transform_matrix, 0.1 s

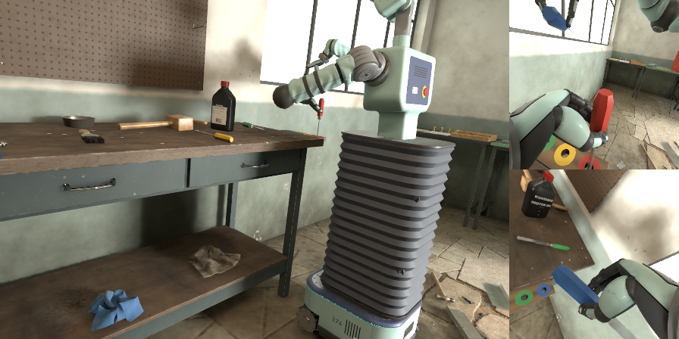R 539 -126 1157, 0 0 -100, 91 42 0, 20, tips 11 20 104, 17 51 104, 4 52 105. L 399 -51 1009, -57 -55 -60, -68 73 -2, 19, tips 12 -22 104, 17 -53 105, 3 -55 105. Base. Camera -593 1410 1085, 68 -70 -23, -70 -71 9
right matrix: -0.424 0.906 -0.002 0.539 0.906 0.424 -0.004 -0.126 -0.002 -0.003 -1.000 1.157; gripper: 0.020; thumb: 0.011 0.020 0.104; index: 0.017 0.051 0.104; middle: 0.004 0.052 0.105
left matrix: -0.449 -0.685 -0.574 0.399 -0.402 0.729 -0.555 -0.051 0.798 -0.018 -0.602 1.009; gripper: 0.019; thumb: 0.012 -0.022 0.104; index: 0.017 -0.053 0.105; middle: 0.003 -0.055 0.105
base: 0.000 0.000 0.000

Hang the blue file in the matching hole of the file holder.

right matrix: -0.424 0.906 -0.003 0.539 0.906 0.424 -0.003 -0.126 -0.002 -0.004 -1.000 1.157; gripper: 0.005; thumb: 0.012 0.041 0.098; index: 0.017 0.040 0.100; middle: 0.004 0.045 0.102
left matrix: -0.443 -0.682 -0.582 0.401 -0.415 0.731 -0.541 -0.054 0.795 0.002 -0.607 0.978; gripper: 0.004; thumb: 0.013 -0.041 0.098; index: 0.017 -0.042 0.101; middle: 0.004 -0.046 0.101
